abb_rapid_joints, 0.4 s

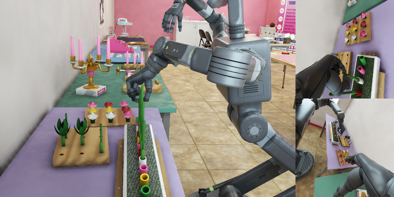R joints 37 110 15 110 145 -89 -27, 290 -329 397, 0 0 -100, 50 86 0, 96, tips 15 -12 123, 21 106 124, 4 106 125, -13 107 122, -28 104 102. L joints 121 66 -102 130 73 -71 28, 444 239 168, 8 30 -95, -82 56 11, 0, tips 18 -35 106, 19 -52 108, 7 -44 64, -10 -42 57, -22 -41 52. Torso joints 181. Base. Camera 385 1259 501, 2 -96 -29, -100 -3 3
T_ROB_R: MoveAbsJ [37.4,110.1,14.7,109.6,145.1,-89.0,-27.0], vmax, fine, tool0;
T_ROB_R: g_MoveTo 96.0;
T_ROB_R: Set_thumb [14.9,-12.0,123.1];
T_ROB_R: Set_index [21.1,105.6,124.2];
T_ROB_R: Set_middle [4.0,106.3,125.3];
T_ROB_R: Set_ring [-12.5,106.7,121.6];
T_ROB_R: Set_little [-28.2,104.4,102.2];
T_ROB_L: MoveAbsJ [121.5,65.9,-102.2,130.3,73.2,-70.6,27.7], vmax, fine, tool0;
T_ROB_L: g_MoveTo 0.0;
T_ROB_L: Set_thumb [17.7,-34.8,106.0];
T_ROB_L: Set_index [19.5,-52.4,108.1];
T_ROB_L: Set_middle [6.5,-44.5,64.1];
T_ROB_L: Set_ring [-9.9,-42.4,57.2];
T_ROB_L: Set_little [-21.8,-41.1,51.9];
Set_torso [180.7];
Set_base [0.0,0.0,0.0];

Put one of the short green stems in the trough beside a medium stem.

T_ROB_L: MoveAbsJ [121.2,66.2,-102.3,130.4,72.9,-70.4,27.5], vmax, fine, tool0;
T_ROB_L: Set_thumb [18.5,-38.3,104.7];
T_ROB_L: Set_index [20.0,-49.1,105.8];
T_ROB_L: Set_middle [6.5,-44.6,64.1];
T_ROB_L: Set_ring [-10.0,-42.6,57.2];
T_ROB_L: Set_little [-21.1,-40.3,52.4];
Set_base [0.0,0.1,0.0];
